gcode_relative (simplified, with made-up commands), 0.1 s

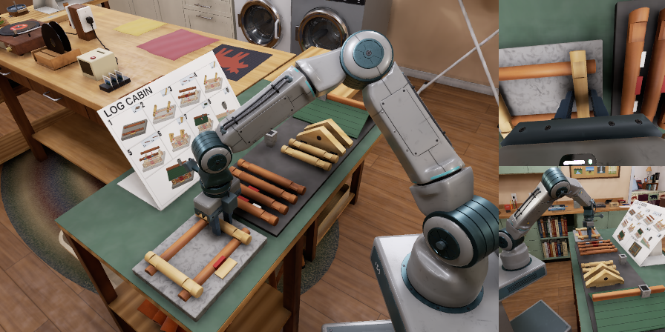R 540 -151 35, 1 0 -100, -63 -77 0, 33. Camera 457 456 721, 1 -77 -64, -100 4 -6

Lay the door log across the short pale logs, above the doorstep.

G91 G1 X-0.9 Y-1.7 Z16.7 A0.0 B0.0 C0.0 S37.8
